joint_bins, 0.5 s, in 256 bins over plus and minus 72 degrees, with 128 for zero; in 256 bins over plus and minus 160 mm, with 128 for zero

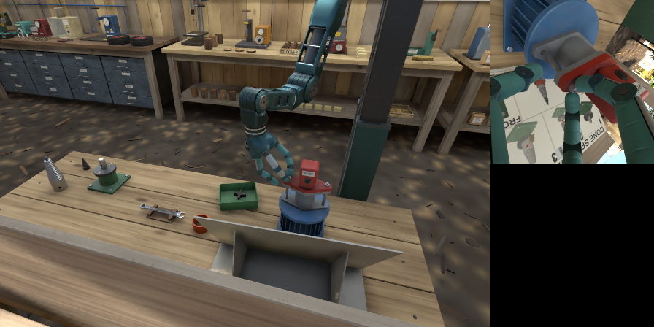R joints -70 22 83 4 -106 -100, 117 414 204, -68 11 -72, -71 10 69, 33, tips 0 -46 153, 12 7 152, -13 7 154. Torso joints 833. Base. Camera 3 1066 692, 29 -78 -56, -94 -34 -1

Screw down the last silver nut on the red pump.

125 109 159 128 121 189 42 128 128 128 128 128 128 128 128 128 128 128 128 128
